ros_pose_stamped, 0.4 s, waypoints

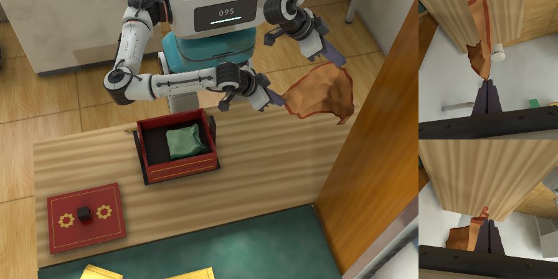R 430 86 198, -7 69 -72, -100 -10 0, 2. L 475 211 381, 15 71 -69, -98 21 0, 1. Base. Camera 1152 -358 1227, -53 16 -84, 28 96 1
right_pose: {position: {x: 0.4304, y: 0.0856, z: 0.1976}, orientation: {x: -0.687, y: 0.622, z: 0.278, w: 0.253}}
right_gripper: {position: 0.0017}
left_pose: {position: {x: 0.4747, y: 0.2111, z: 0.3813}, orientation: {x: -0.577, y: 0.716, z: 0.246, w: 0.305}}
left_gripper: {position: 0.0014}
base: {forward: 0.0000, left: 0.0000, turn_left: 0.000}

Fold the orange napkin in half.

right_pose: {position: {x: 0.4445, y: 0.0626, z: 0.2049}, orientation: {x: -0.698, y: 0.648, z: 0.225, w: 0.207}}
right_gripper: {position: 0.0000}
left_pose: {position: {x: 0.4808, y: 0.2099, z: 0.3627}, orientation: {x: -0.607, y: 0.722, z: 0.212, w: 0.256}}
left_gripper: {position: 0.0000}
